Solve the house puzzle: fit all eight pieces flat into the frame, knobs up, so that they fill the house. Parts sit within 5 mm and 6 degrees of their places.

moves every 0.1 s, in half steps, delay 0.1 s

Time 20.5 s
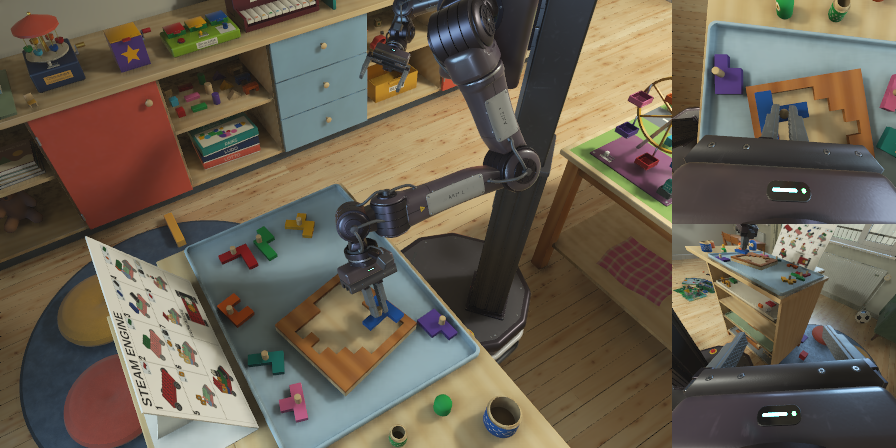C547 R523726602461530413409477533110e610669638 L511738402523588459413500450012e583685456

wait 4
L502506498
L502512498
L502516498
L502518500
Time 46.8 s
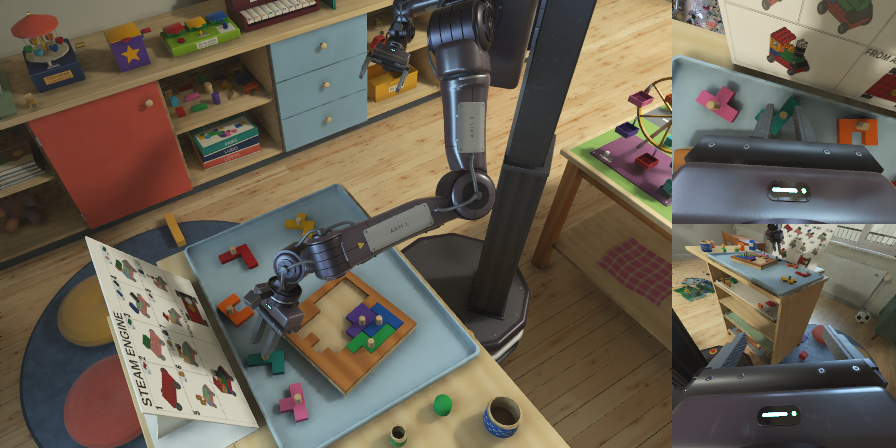C547 R523726602461530413408477533110e610669638 L448740385460585466434500576028e553676428

hold
L504498503
hold
hold
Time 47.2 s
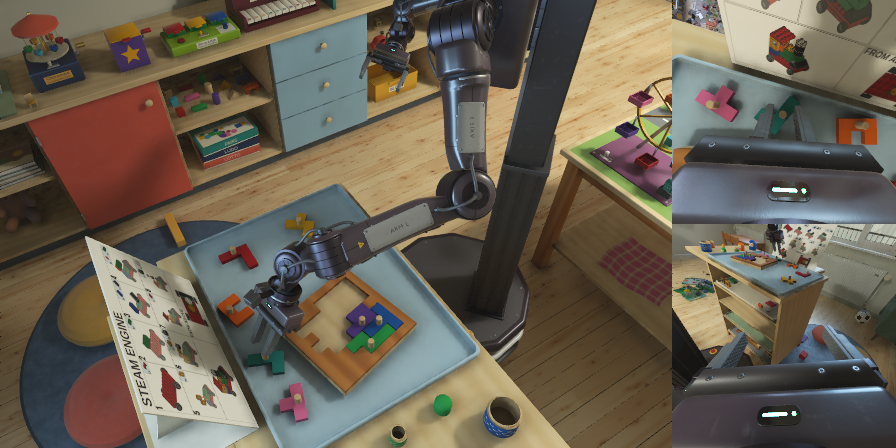C547 R523726602461530413409477533110e610669638 L448740386460585466434500576028e553676428

hold
L502510500
L502522500498500500500
L502528500
L502530502
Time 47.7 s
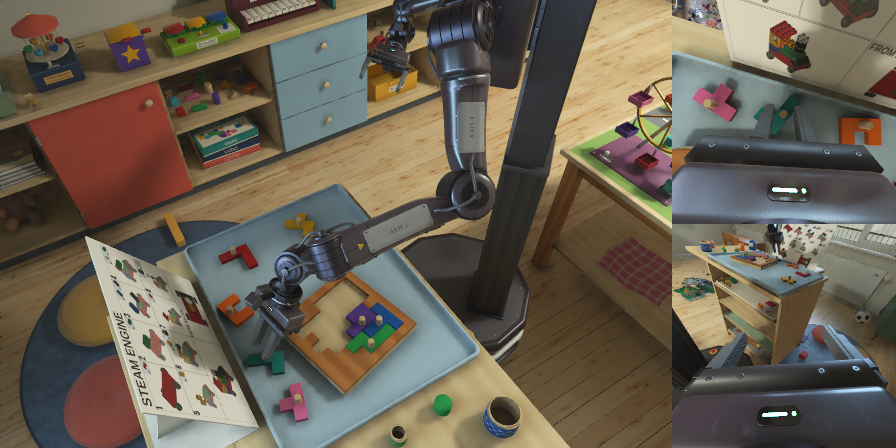C547 R523726602461530413409477533110e610669638 L449743386460585465434500575028e553676428

L502528500
L502520500500500500479
L502512500
L502506500
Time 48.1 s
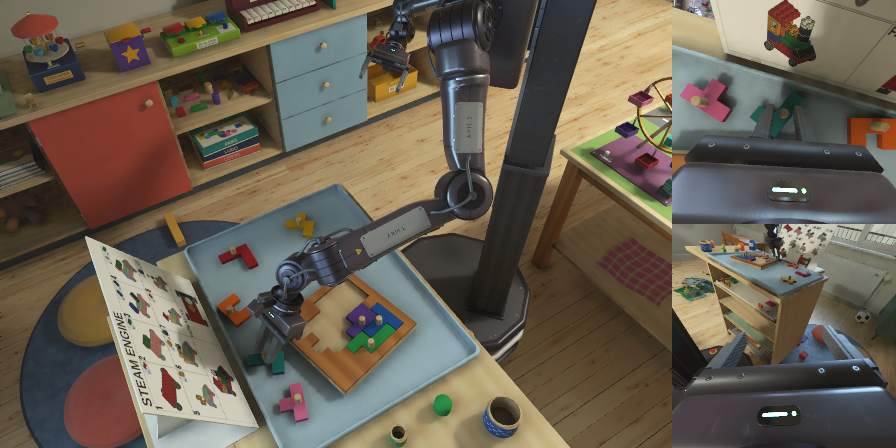C547 R523726602461530413409477533110e610669638 L449750386460585465434501575028e552676428

L502502502
hold
L502498500500500500487
hold
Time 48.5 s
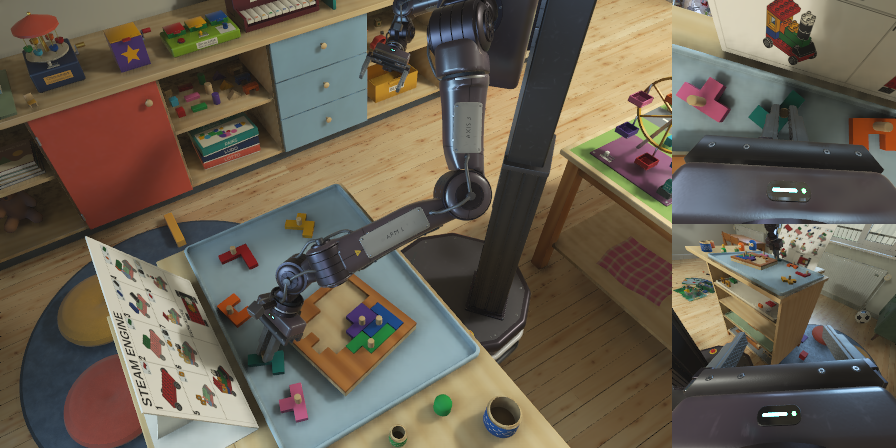C547 R523726602461530413409477533110e610669638 L448750386460585465434501575012e552676428

hold
hold
L502488500
L504472501
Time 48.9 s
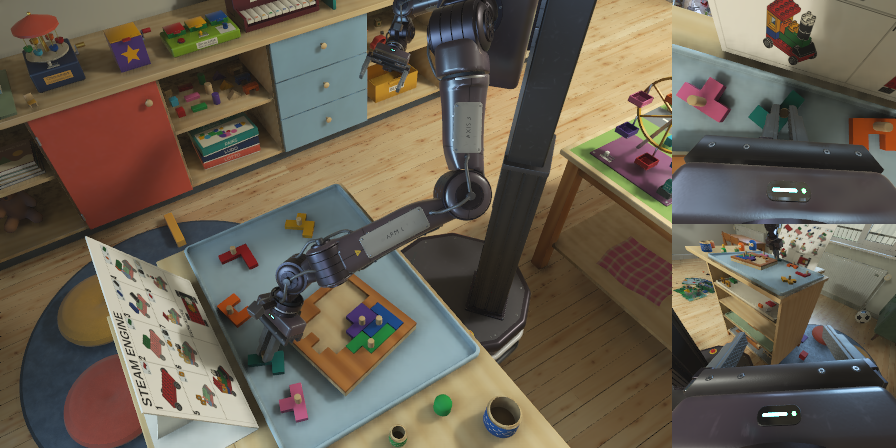C547 R523726602461530413409477533110e610669638 L448750386460585465434501575012e552676428

L507452505500498500500e512504504
L512436512500494500500e519508509
L526434526500486500500e528512517
L544444543500478500500e538518528
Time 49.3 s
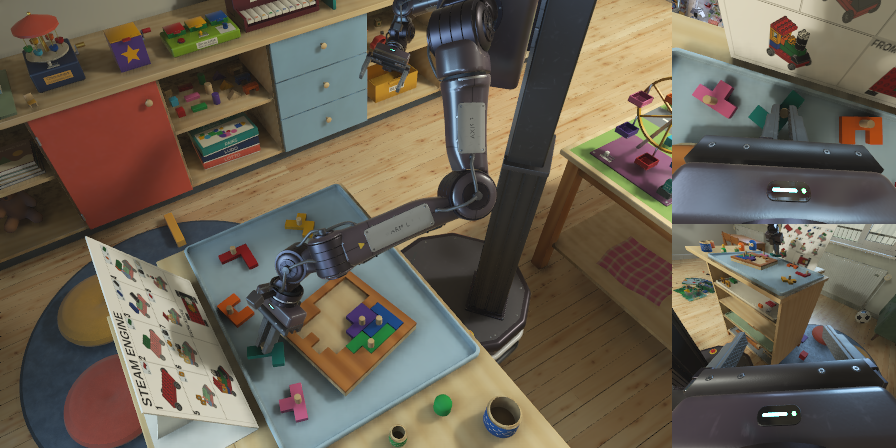C547 R523726602461530413409477533110e610669638 L450741387461585464433501574012e555677429

L558464558500470500500e547522536
L566484567500464500500e549518536
L567494572500462500500
L567500572500462500500
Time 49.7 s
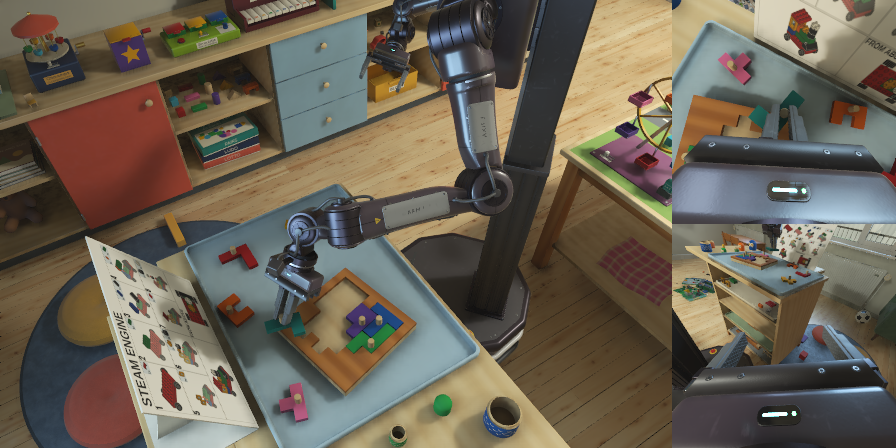C547 R523726602461530413409477533110e610669638 L461732399469585457419500558012e565681436

L570502570500464500500
L568502570500464500500
L559502560500468498500
L547506548500474498500
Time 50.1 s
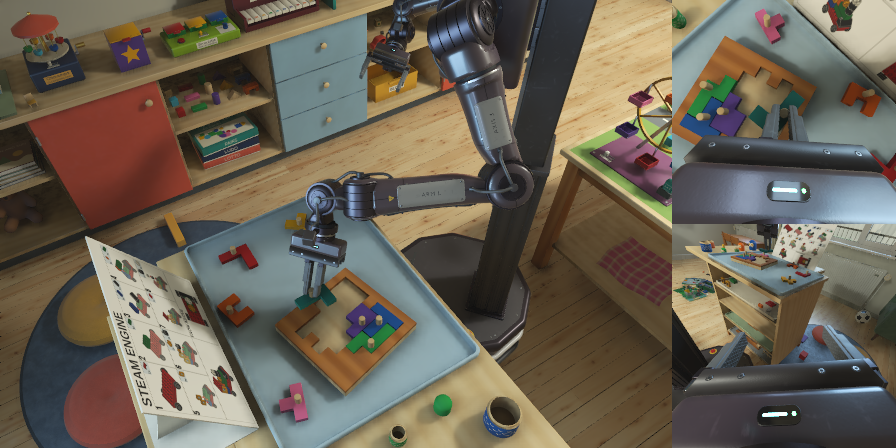C547 R523726602461530413409477533110e610669638 L477732414482585450406500533012e575679437

L528516529500484500500
L512522512
L506522503502498500500
L502514498
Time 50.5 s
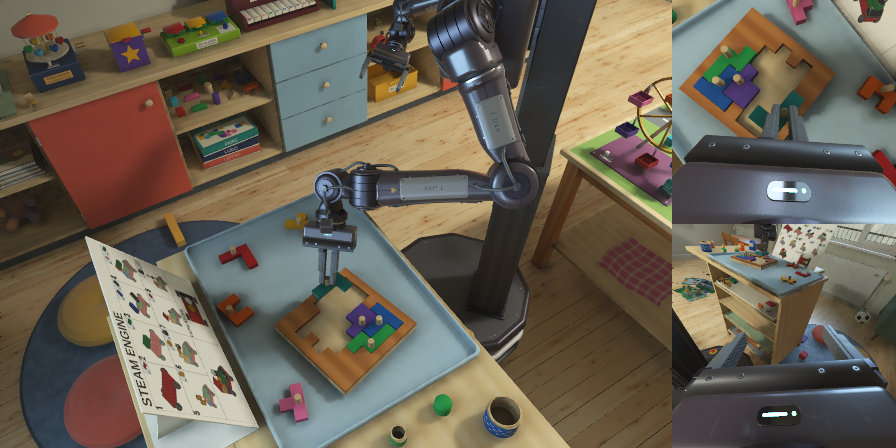C547 R523726602461530413409477533110e610669638 L483735422489584447402501520012e577676435

L502508498
L502502500
hold
hold
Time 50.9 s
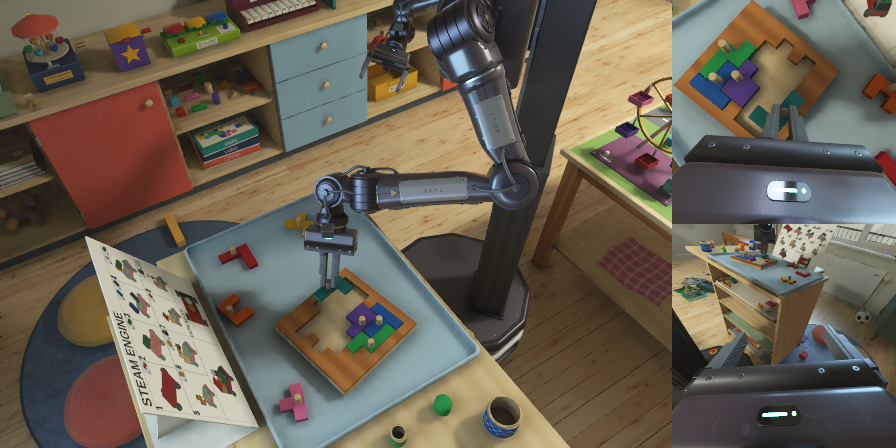C547 R523726602461530413409477533110e610669638 L484738422490585448402500520012e577676435

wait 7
L500500498
hold
L500498498
hold
hold
hold
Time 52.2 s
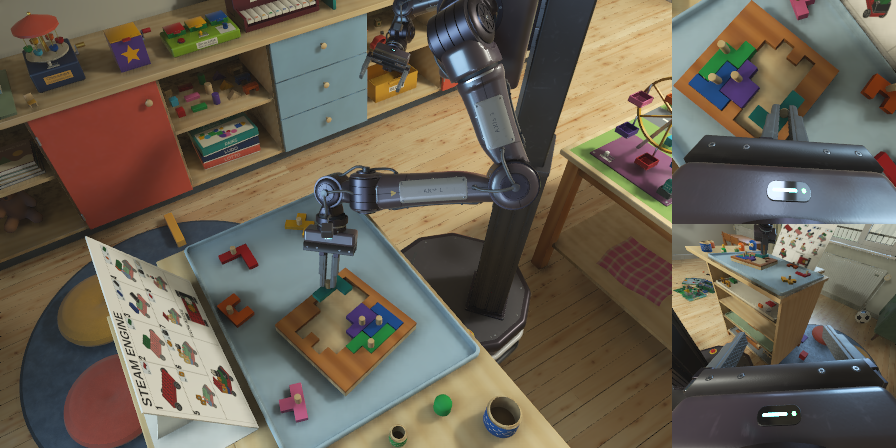C547 R523726602461530413409477533110e610669638 L483738421490585448402500520012e577676435

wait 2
L502506500
L502512500
L502516498
L502518498
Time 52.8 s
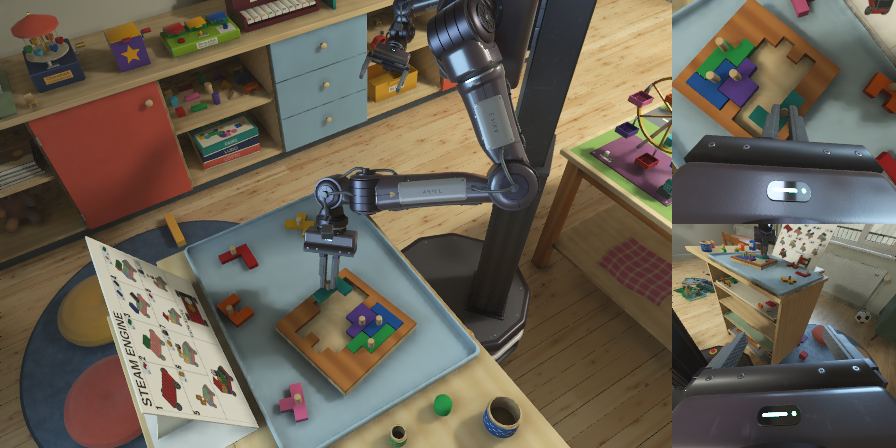C547 R523726602461530413409477533110e610669638 L483739422490585448402500520012e576676434

L502518498
L502516498
L502514500
L502512500
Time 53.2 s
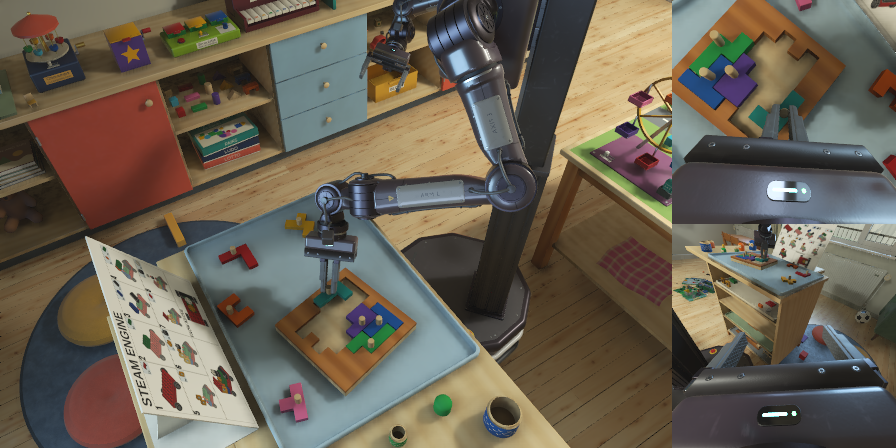C547 R523726602461530413409477533110e610669638 L484744421490585448402500520012e575675432

L502510500
L500508500
L502506498
L502506498
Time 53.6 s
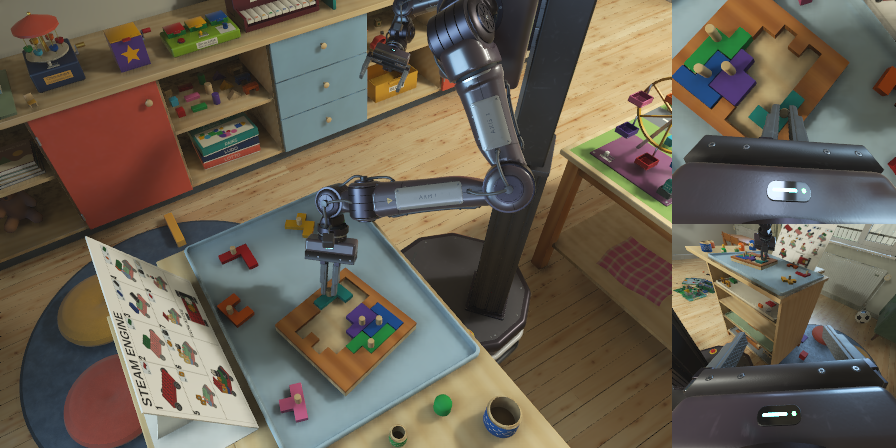C547 R523726602461530413409477533110e610669638 L483746421490585448402500520012e574675431

hold
hold
L500500500500500500516
hold
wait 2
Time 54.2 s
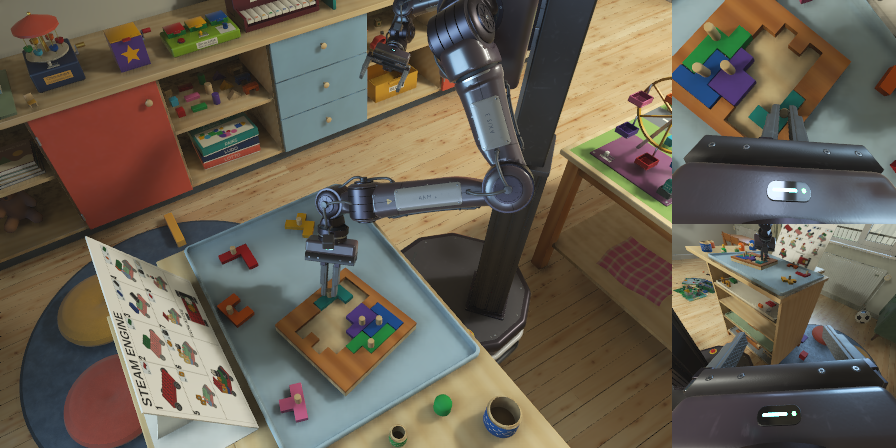C547 R523726602461530413409477533110e610669638 L484746421490585448402500520012e574675431

hold
hold
L502496498
L502486500
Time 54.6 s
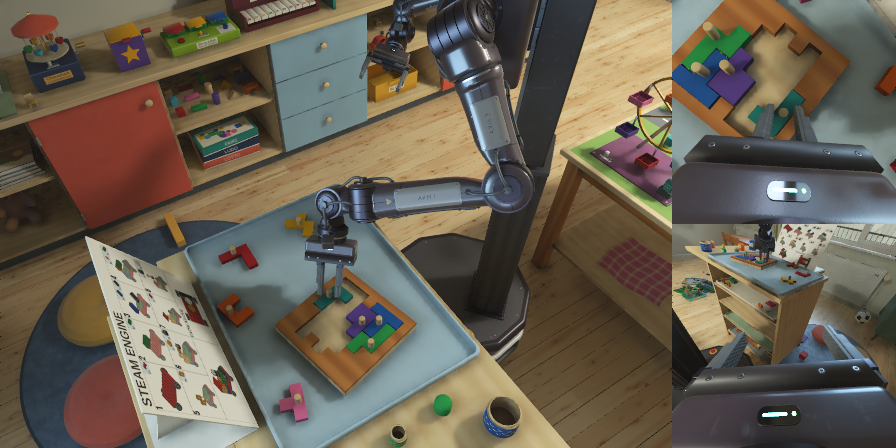C547 R523726602461530413409477533110e610669638 L483746421490585448402500520028e574675431

L502476500
L501462504
L498454514
L488468537502504500500
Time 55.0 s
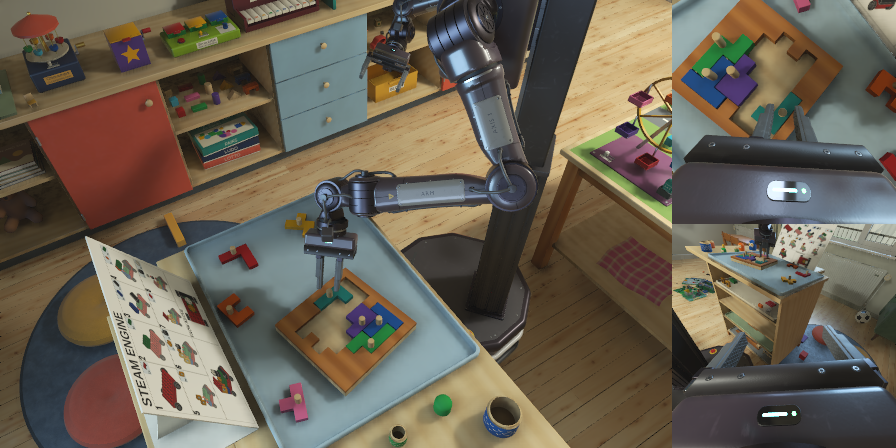C547 R523726602461530413409477533110e610669638 L483740422490585448402500520028e575675433

L479486557502508498500
L474496575502510498500
L468500586502512500500
L467500592502512500500
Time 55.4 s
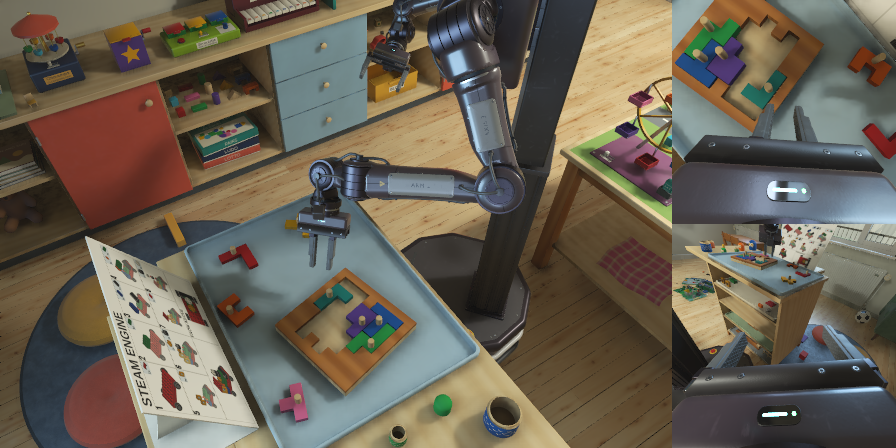C547 R523726602461530413409477533110e610669638 L477737439486586450404500527028e568679434

L469500592504510499500
L469500592504510499500
L469500592504512499500
L469500592504512501500
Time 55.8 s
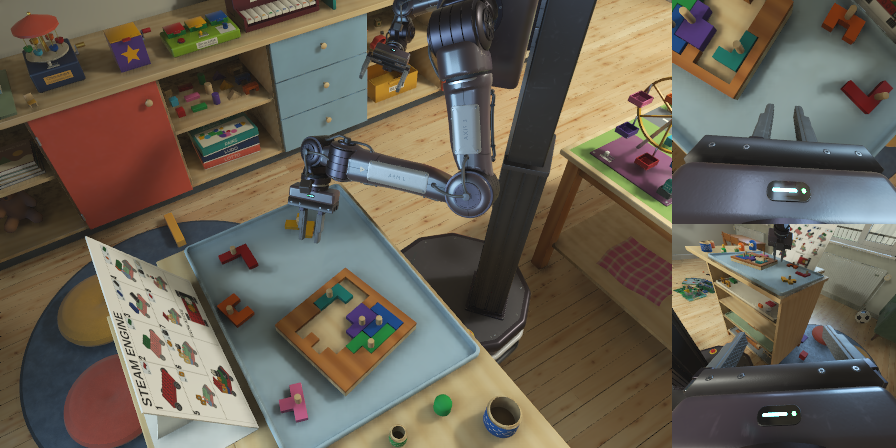C547 R523726602461530413409477533110e610669638 L471737457483587453406501534028e559682436

L469502590504512501500
L471508580502510498500
L477514569502510498500
L484514546
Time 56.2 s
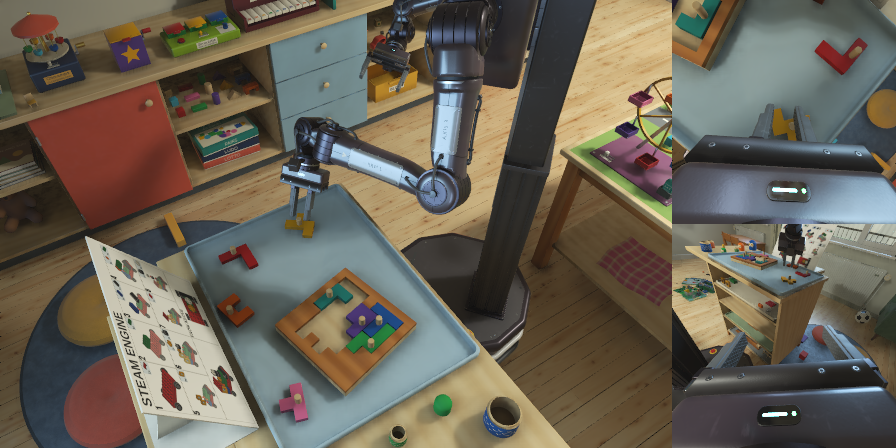C547 R523726602461530413409477533110e610669638 L464738477480588456409501542028e546686442

L492512523502504500500
L499506508
L502500500502500500500
hold
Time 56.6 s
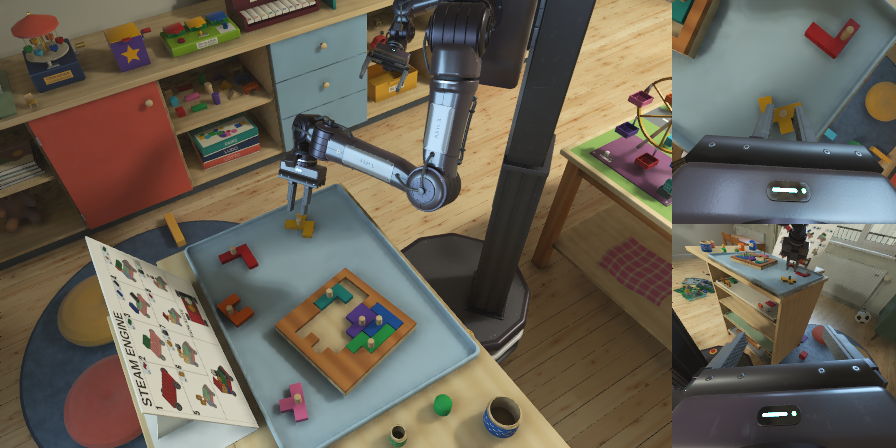C547 R523726602461530413409477533110e610669638 L463741482479588457411501545028e541687445

L500500498
L500502500
L502510498
L502520498
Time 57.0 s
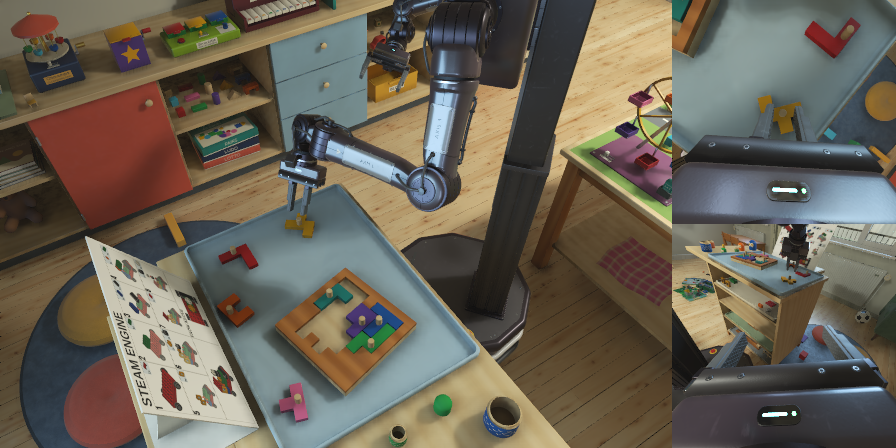C547 R523726602461530413409477533110e610669638 L463741482479588457410500544028e541687445

L502530498
L500534498
L500528498
L502522498500500500479
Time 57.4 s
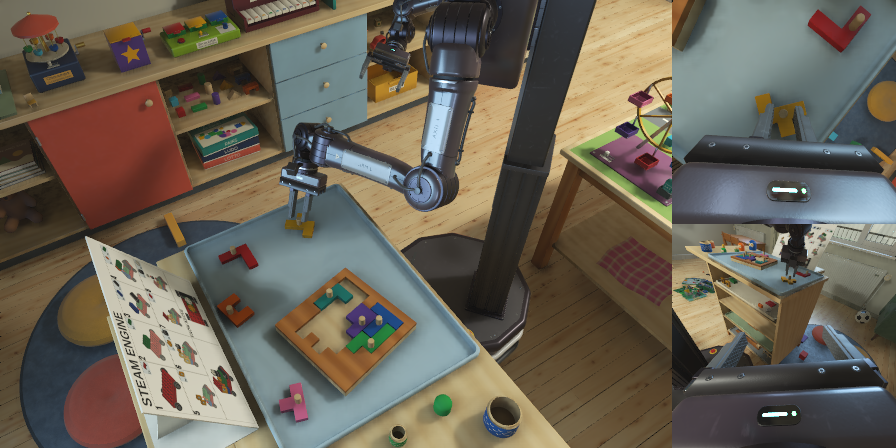C547 R523726602461530413409477533110e610669638 L463748482479588457410500544028e540686445

L502514498
L502506498
L500502498
hold
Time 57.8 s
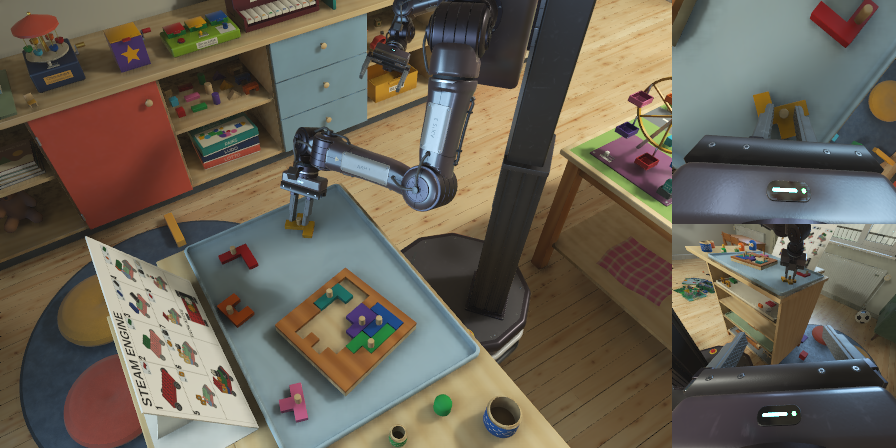C547 R523726602461530413409477533110e610669638 L463750482479588457410500544021e539686445

hold
L502500498502500500494
L502500498502500500494
L502500498500502500494
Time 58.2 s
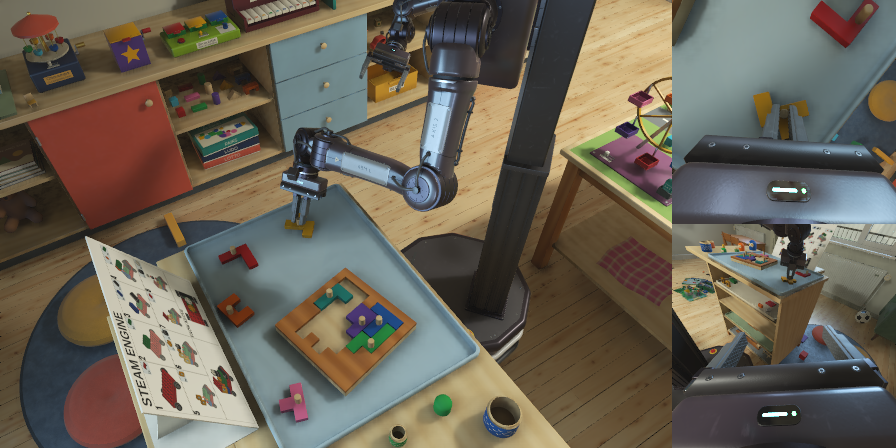C547 R523726602461530413409477533110e610669638 L463751482479588458410500544012e539686444

hold
L502500498500500500500
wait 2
L500488498
L500474498
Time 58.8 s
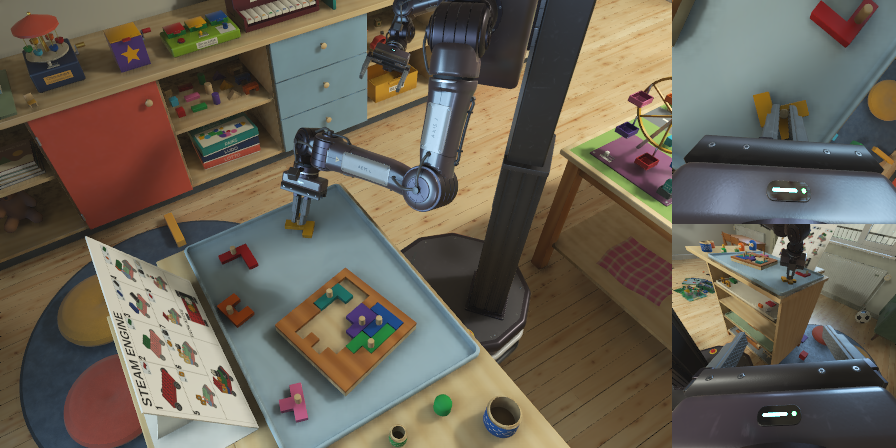C547 R523726602461530413409477533110e610669638 L463751482479588458411500545012e539686444

L503454492
L507438483500504500500
L512436461500510500500
L520444438500514500500
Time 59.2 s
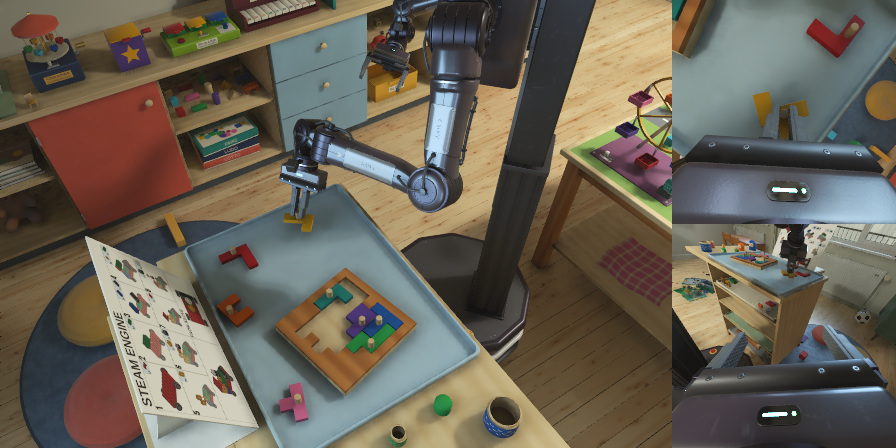C547 R523726602461530413409477533110e610669638 L463741480478588458411500546012e543687444

L526464417500518500500
L530484403498520500500
L530494402498522500500
L528498401500522500500
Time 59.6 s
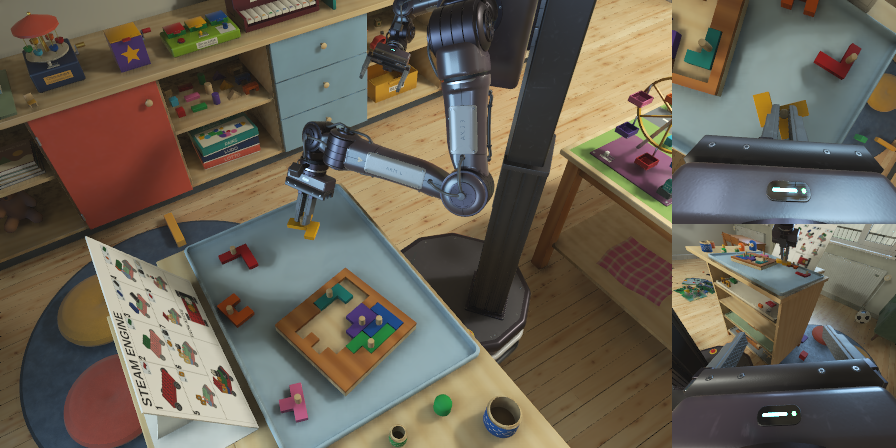C547 R523726602461530413409477533110e610669638 L468733463473588461418500557012e560683438

L528500401500522502500
L530500403500522502500e577476510
L530498402500524500500e569486527
L532498400498522500500e551488520
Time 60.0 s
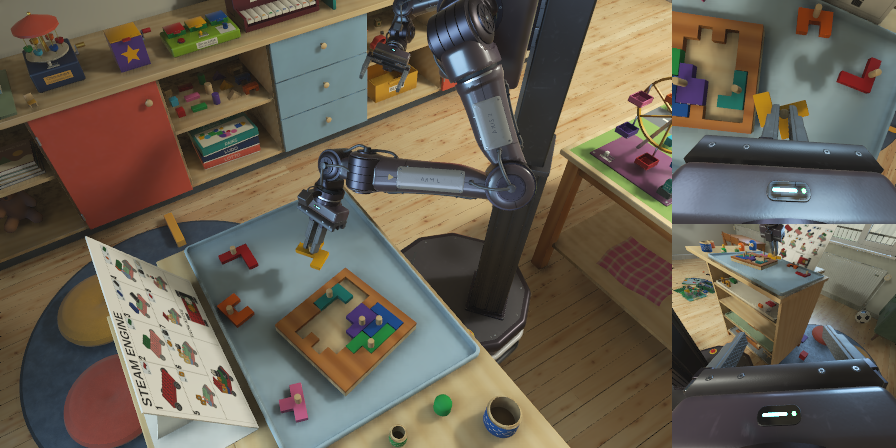C547 R523726602461530413409477533110e610668638 L475733439466588468431500573012e582677439

L532498402498522500500e536484504
L532500402500522500500
L530500402500522500500
L530498403500522500500
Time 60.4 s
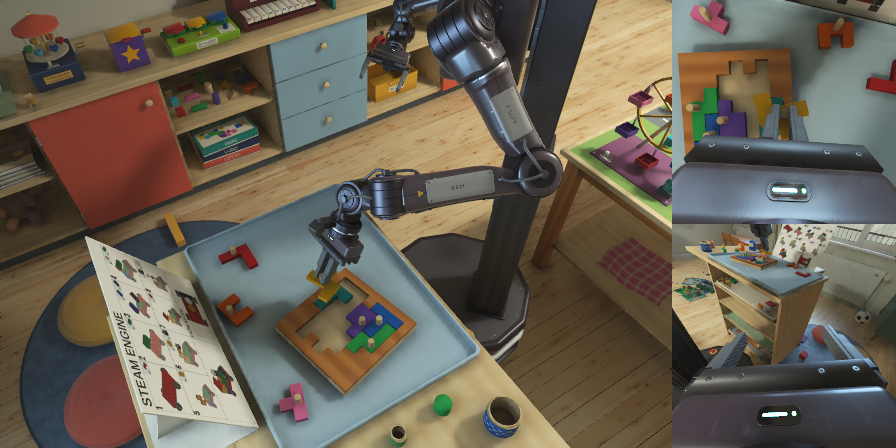C547 R523726602461530413409477533110e610669638 L482733417461588474445500584012e588672437

L526500417500518500500
L521504434500514500500e505482485
L515512460500508500500e501494496
L507520481500504500500
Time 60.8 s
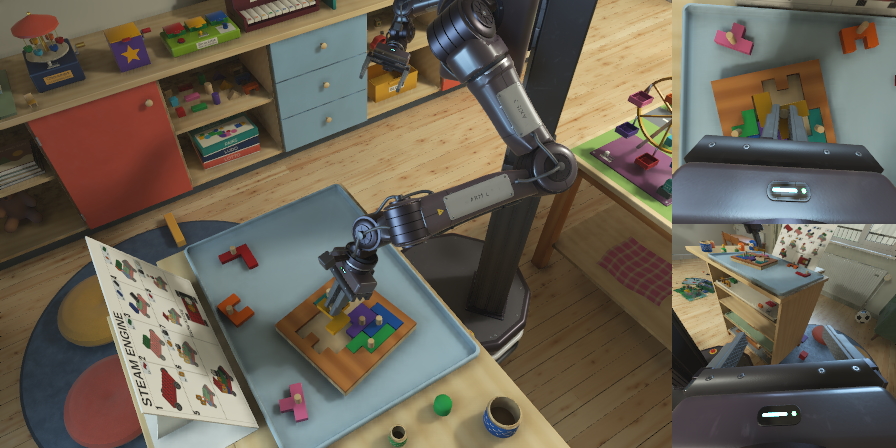C547 R523726602461530413409477533110e610669638 L486734400458588479456500590012e590667433

L503520494
L502514500
hold
L502502500
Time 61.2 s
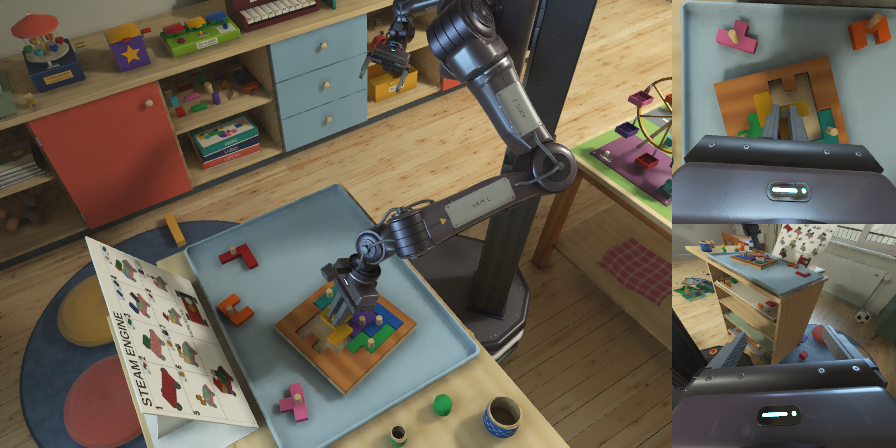C547 R523726602461530413409477533110e610669638 L487738399458588480457500590012e589668433

hold
hold
hold
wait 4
L502504500
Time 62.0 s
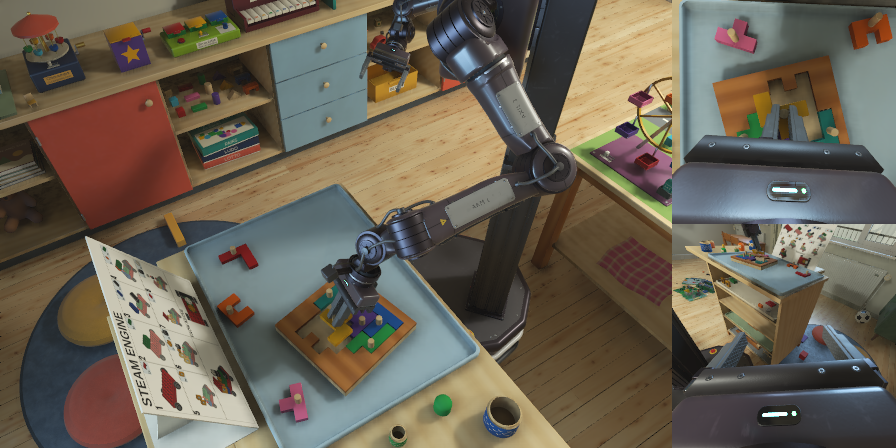C547 R523726602461530413409477533110e610669638 L487738399458588480457500590012e589668433

L502510500
L502516500
L502518500
L502518500
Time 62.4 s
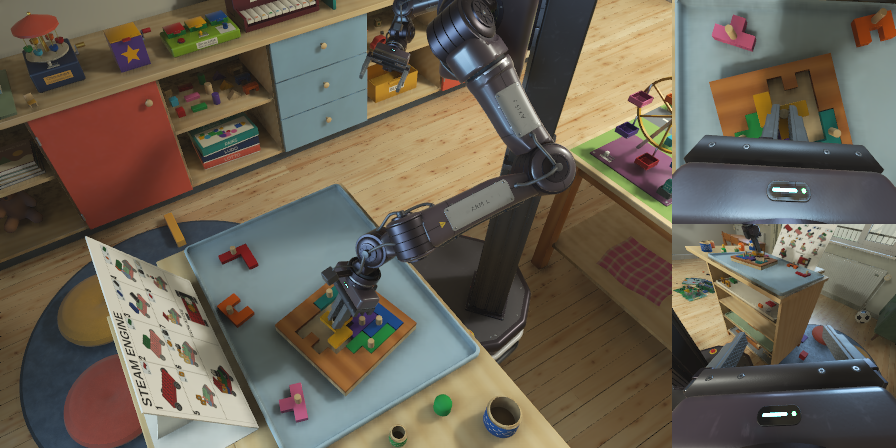C547 R523726602461530413409477533110e610669638 L487741399458588480457500590012e589668434

L502514500
L502512500
L502512498
L502512498500502500500
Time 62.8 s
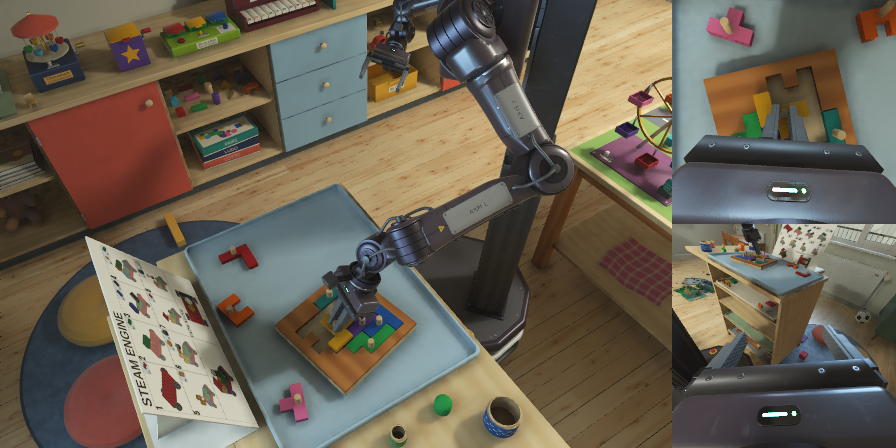C547 R523726602461530413409477533110e610669638 L487744399458588480457500590012e589669434

L502508500
L502506500
L502506500
hold
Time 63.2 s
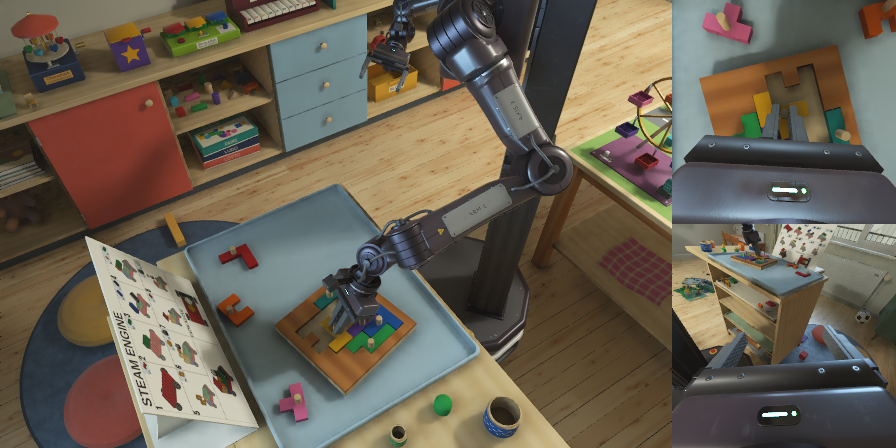C547 R523726602461530413409477533110e610669638 L487746399457588480458500591012e588669434

hold
hold
L502500498500500500516
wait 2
L502498500
hold
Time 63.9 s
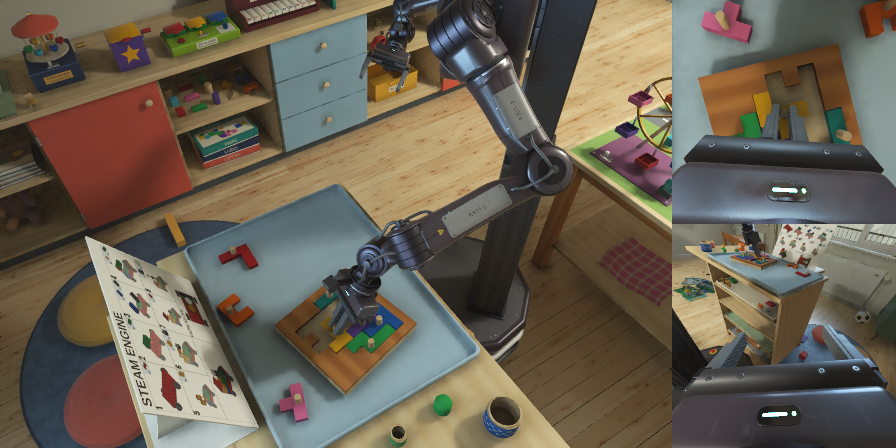C547 R523726602461530413409477533110e610669638 L487747399457588480458500591022e588669434

hold
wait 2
L502494500
L502482500
L501468496e504498501
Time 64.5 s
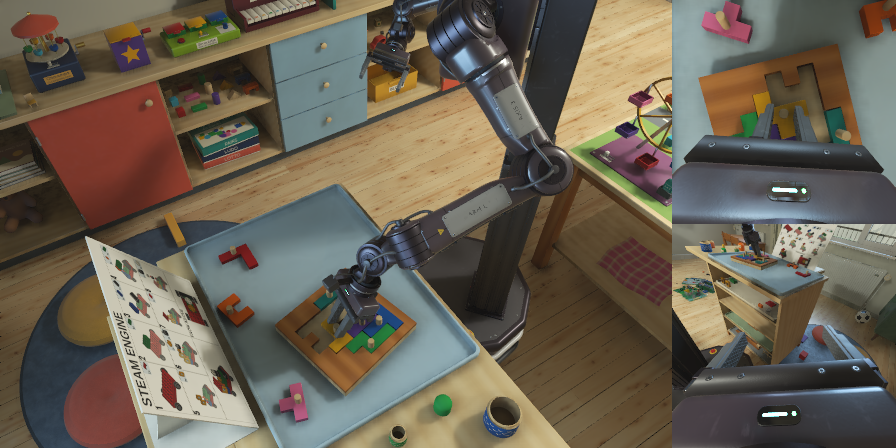C547 R523726602461530413409477533110e610669638 L487746399457588480458500591028e588669434

L495454491500502502500
L488460476500510502500
L477478454500518502500
L466490434499524504500
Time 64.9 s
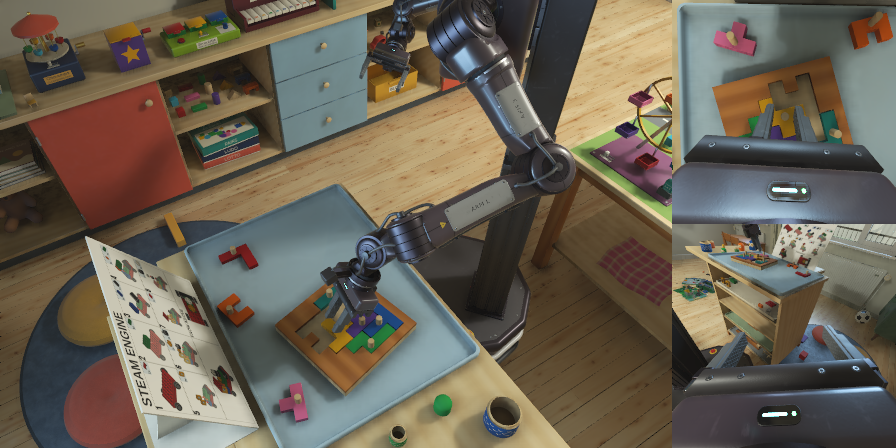C547 R523726602461530413409477533110e610669638 L485737395456588482463500593028e586666429

L458496418499530506500
L457500412499534506500e428478446
L457500412499534504500e416474446
L458504418499532504500
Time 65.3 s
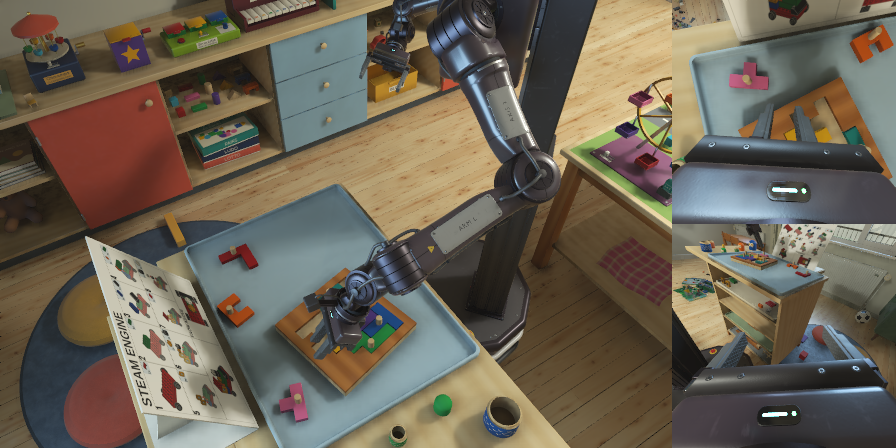C547 R523726602461530413409477533110e610668638 L476737380450586492483499598028e575663421

L463512427499528504500
L477512444499520504500
L490510464497512504500
L499506482498506502500
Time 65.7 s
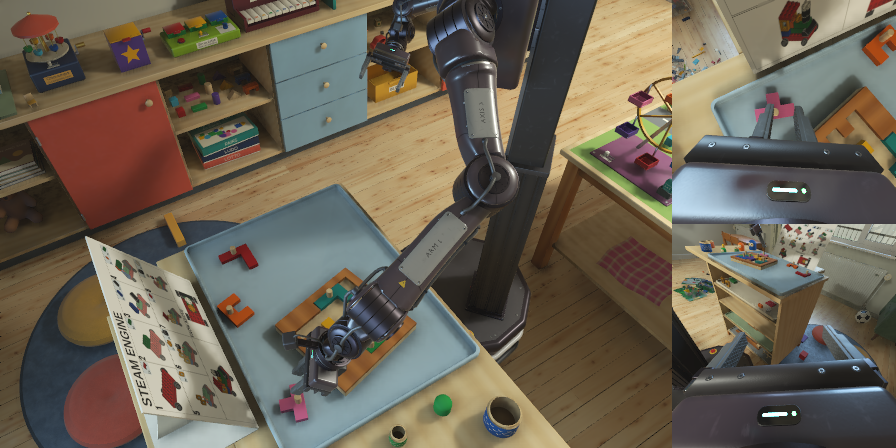C547 R522726602461530413408477533110e610669638 L467740363447584503505499600028e552655411

hold
hold
L504500501
hold
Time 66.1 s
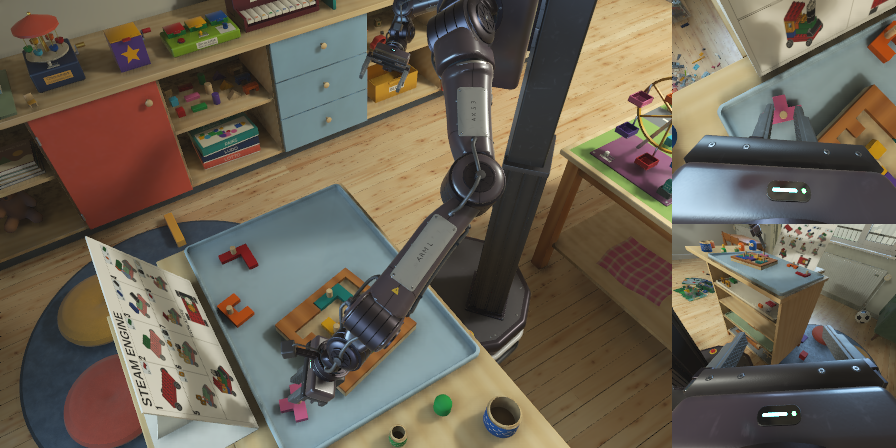C547 R523726602461530413409477533110e610669638 L467740362446584504507500600028e550654411

hold
hold
hold
L504496503
hold
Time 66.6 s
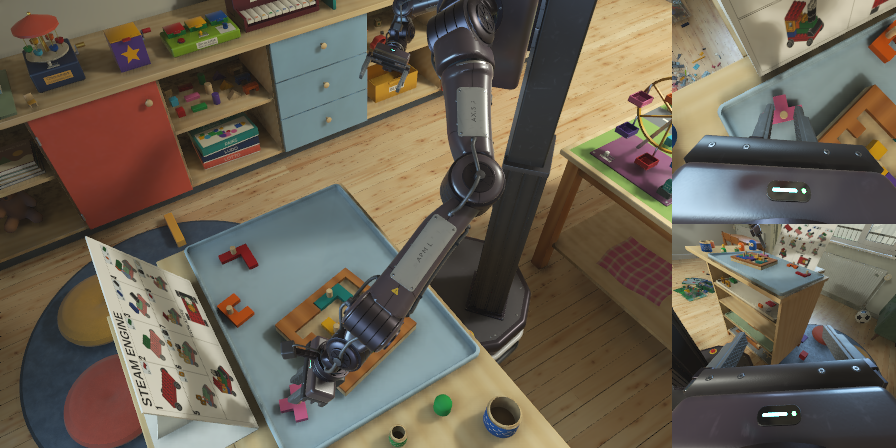C547 R523726602461530413409477533110e610669638 L467741361446584504507500600028e550654411

hold
hold
L502508502
L502520502
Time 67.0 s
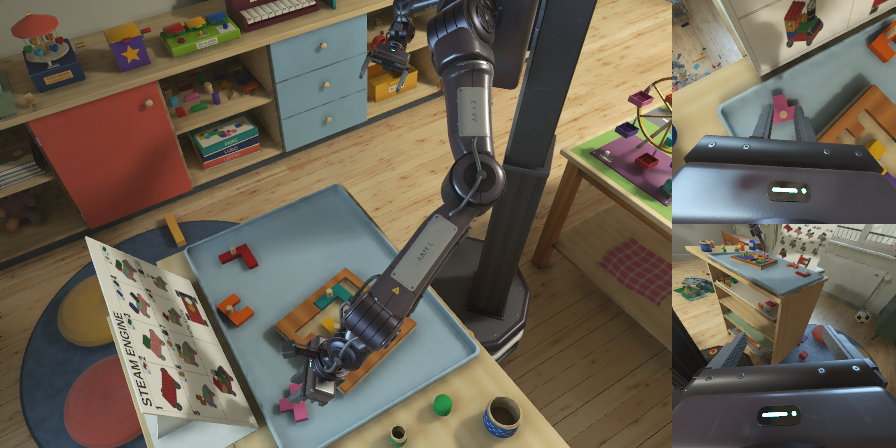C547 R523726602461530413409477533110e610669638 L467741362446584504507500600028e550654411

L502526502
L504530503
L502526502
L502520500500500500479
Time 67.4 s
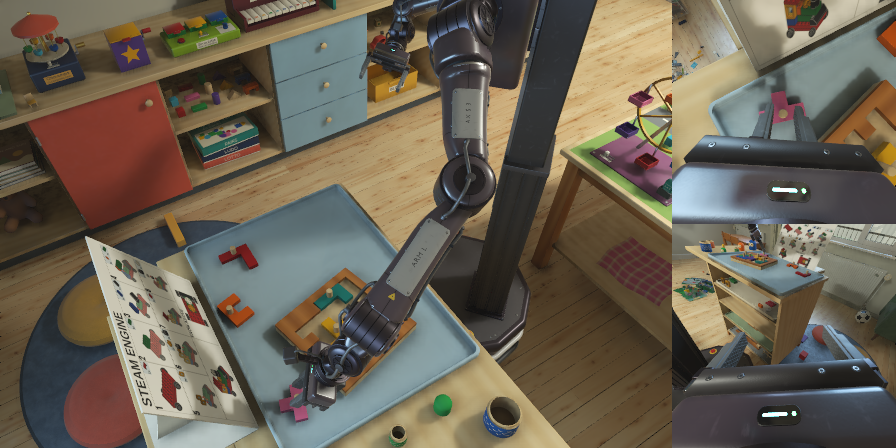C547 R522726602461530413409477533110e610669638 L467747362446584504507500600028e547656412

L502512500
L502506500
hold
L504498501
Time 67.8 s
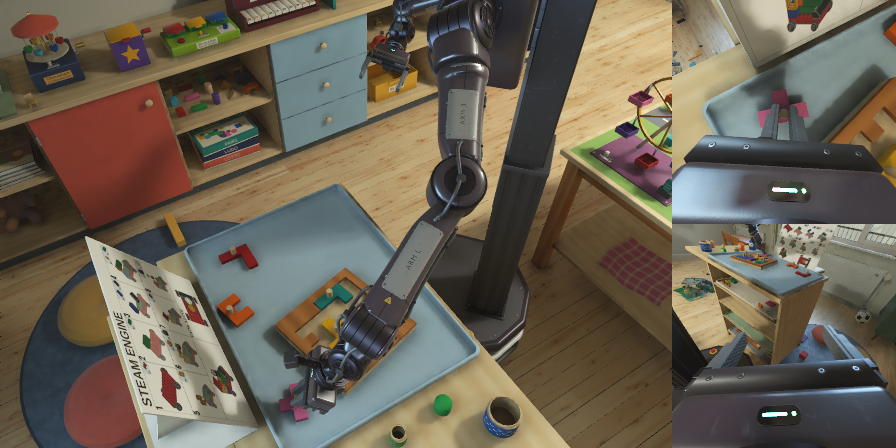C547 R523726602461530413409477533110e610669638 L467750362446584504507500600012e544657413

L504498501500500500494
L504498501500500500494
L504498503500500500494
L502498502
hold
